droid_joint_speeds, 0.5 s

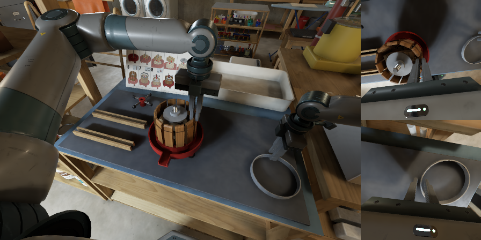R joints 99 45 -114 112 -91 71 -24, 556 -246 37, 0 0 -100, -100 1 0, 24. L joints 102 29 -91 114 101 -90 -96, 520 85 197, 0 0 -100, -1 -100 0, 8. Torso joints 656. Base. Head 17 46. Camera 133 22 582, 66 20 -72, 29 -96 0

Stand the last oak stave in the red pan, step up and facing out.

[0.00, 0.00, 0.00, 0.00, 0.00, 0.00, 0.00, 1.00, 0.00, 0.00, 0.00, 0.00, 0.00, 0.00, 0.00, 0.82, 0.000, 0.000, 0.000, 0.000, 0.00, 0.00]
